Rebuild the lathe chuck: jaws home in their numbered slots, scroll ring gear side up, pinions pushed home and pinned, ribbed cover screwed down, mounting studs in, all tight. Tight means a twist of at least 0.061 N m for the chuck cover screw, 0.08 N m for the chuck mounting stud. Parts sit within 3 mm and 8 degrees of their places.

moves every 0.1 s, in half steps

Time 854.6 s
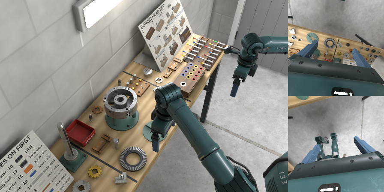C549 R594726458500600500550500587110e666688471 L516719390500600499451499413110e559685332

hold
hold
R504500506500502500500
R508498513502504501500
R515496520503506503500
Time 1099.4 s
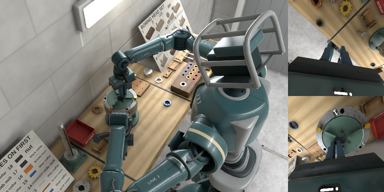C549 R473768482500600501415500448007e539714519 L479759396500600500499500600030e482699321

R502498501498618499500
R502498501501618498500
R502498501501618498500
R500498500500618500500
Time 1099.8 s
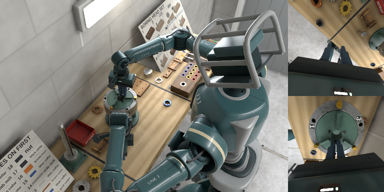C549 R473768482500600501406500534007e539714519 L479759396500600500499500600030e482699321

R500498500500590500500
R500498500500546500500
hold
hold
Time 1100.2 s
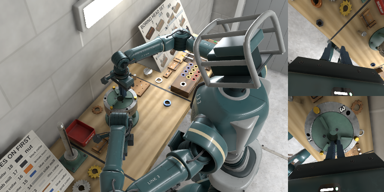C549 R473768482500600501428500569007e539715519 L479759396500600500499500600030e482699322

R500498500500498500510
R500498500500500500505
R500500500500492500500
R500500500500450500500
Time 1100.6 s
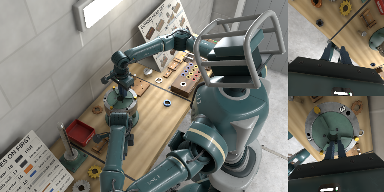C549 R473768482500600501427500569012e539715519 L479759396500600500499500600030e482699321

R500500500500406500500
R500500500500386500500
R502502501500382500500
R500502500500382500500
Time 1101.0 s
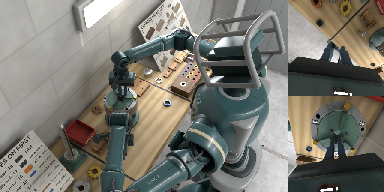C549 R473768482500600501400500494012e539714519 L479759396500600500499500600030e482699321

R500500500500382500500
R501498498500380500500
R500500500500382500500
R500500500500382500500
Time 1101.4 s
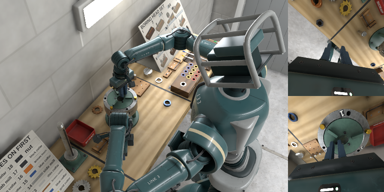C549 R474768482501600501433501426012e539713519 L479759396500600500499500600030e482699321

R500500500500382500500
R500500500499382502500
R500500500499382502500
R500500500500382500500
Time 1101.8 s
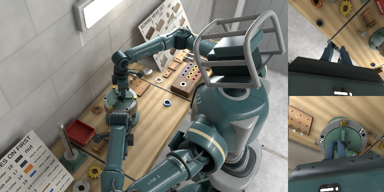C549 R473768482500600500517500401012e539713519 L479759396500600500499500600030e482699321

R500500500500384500500
R500500500500382500500
R500500500502382501500
R500500500500382500500
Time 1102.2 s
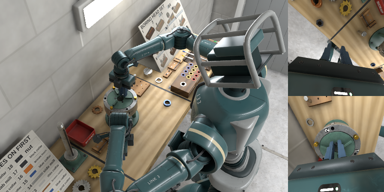C549 R474768482500600501592500461012e539713519 L479759396500600500499500600030e482699321

R500500500500382500500
R500500500500382500500
R500500500500382500500
R500500500500384500500
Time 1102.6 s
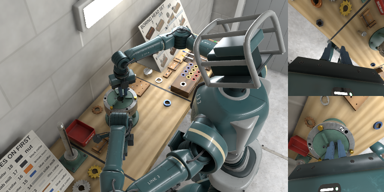C549 R474768482500600501587500548012e539712519 L479759396500600500499500600030e482699321

R500500500500384500500
R500500500500382500500
R500500500500382500500
R500500500500382500500
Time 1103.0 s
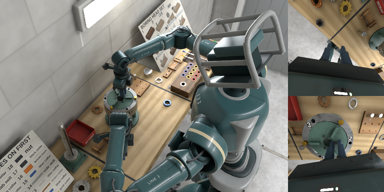C549 R474768482500600500517500599012e539712519 L479759396500600500499500600030e482699321

R500500500500390500488
R500500500500432500500
hold
R500500500500496500500
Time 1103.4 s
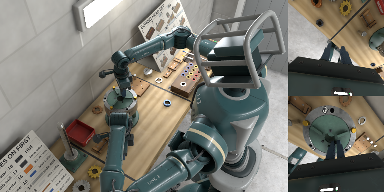C549 R474768482500600500465500594007e539712519 L479759396500600500499500600030e482699321

R500500500500508500500
R500500500500550500500
R500500500500594500500
R499500502500614500500
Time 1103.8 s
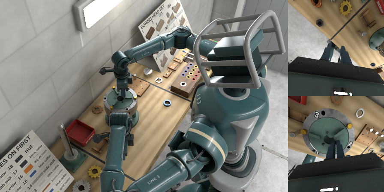C549 R474768482500600500501500600007e539712519 L479759396500600500499500600030e482699321

R499500502500616500500
R499500502500616500500
R499500502500620500500
R499500502500618500500
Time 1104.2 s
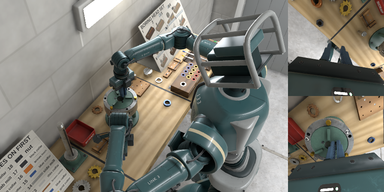C549 R473768482500600500571500570006e539712519 L479759396500600500499500600030e482699321

R499500502500618500500
R501500503500618500500
R501500503500620500500
R501500503500618500500
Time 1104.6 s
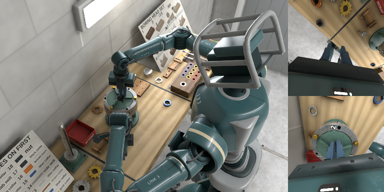C549 R473768482500600500597500477006e539713519 L479759396500600500499500600030e482699321

R501500503500616500500
R501500503501618498500
R503500503501620498500
R503500503500618500500
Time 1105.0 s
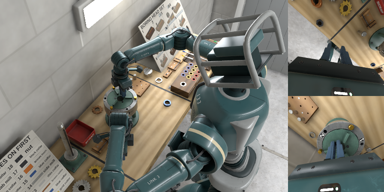C549 R473768482500600501542500409006e539714519 L479759396500600500499500600030e482699321

R503500503500616500500
R504498501501618498500
R504498501499620497500
R504498501499618497500e498492499
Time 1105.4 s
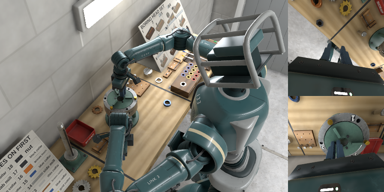C549 R473768482500600500456500410006e539714519 L478759396500600500499500600030e482699321

R502498501501616498500
R502498501501618498500
R502498501500618500500
R502498501500618500500
